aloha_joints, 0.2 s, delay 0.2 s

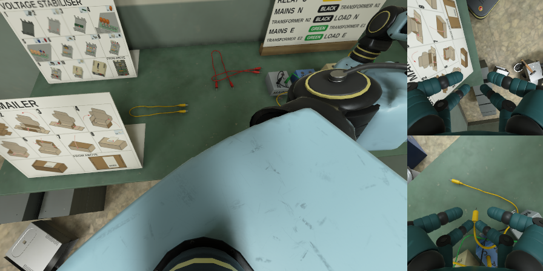R joints 65 134 -97 97 111 -79 -62, 70 -600 133, -14 26 -96, 95 32 -6, 33, tips 19 -24 109, 19 24 109, -19 7 128, -19 -10 129. L joints 98 64 -75 97 97 -112 -13, 460 330 328, -1 0 -100, -67 74 0, 32, tips 19 24 109, 19 -24 109, -19 -17 131, -19 17 131. Torso joints 767. Base. Head -40 68. Camera 95 -38 592, 29 -24 -93, -64 -76 0
[1.718, 1.112, -1.316, 1.691, 1.695, -1.949, -0.220, 0.29, 0.019, 0.024, 0.109, 0.019, -0.024, 0.109, -0.019, -0.017, 0.131, -0.019, 0.017, 0.131, 1.132, 2.340, -1.697, 1.696, 1.943, -1.387, -1.077, 0.29, 0.019, -0.024, 0.109, 0.019, 0.024, 0.109, -0.019, 0.007, 0.128, -0.019, -0.010, 0.129, 0.767, 0.000, 0.000, 0.000, -0.700, 1.180]

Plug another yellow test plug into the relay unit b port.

[1.719, 1.111, -1.315, 1.690, 1.695, -1.949, -0.220, 0.29, 0.019, 0.024, 0.109, 0.019, -0.024, 0.109, -0.019, -0.016, 0.131, -0.019, 0.017, 0.131, 1.034, 2.341, -1.624, 1.852, 1.742, -1.099, -0.209, 0.29, 0.019, -0.024, 0.109, 0.019, 0.024, 0.109, -0.019, -0.008, 0.119, -0.019, 0.005, 0.122, 0.767, 0.000, 0.000, 0.000, -0.700, 1.180]
